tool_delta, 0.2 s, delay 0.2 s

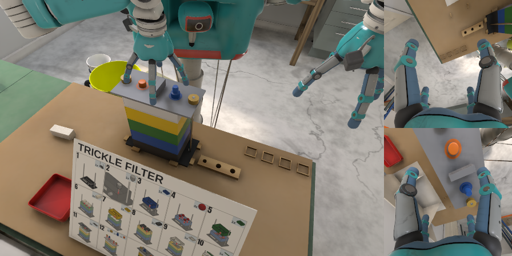R -70 355 451, 0 100 0, 100 0 -1, 126, tips 0 -73 123, 72 0 123, 0 72 123, -72 0 123. L 284 268 324, 0 100 0, -100 0 1, 126, tips 0 73 123, 73 0 123, 0 -73 123, -73 0 123. Base. Camera 702, 4 76 65, 100 -5 0

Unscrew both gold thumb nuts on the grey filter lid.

R511489500500500535482t500512500i488500500m500488500r512500500 L483530511500500533481t500487500i487500500m500513500r513500500 B497500500
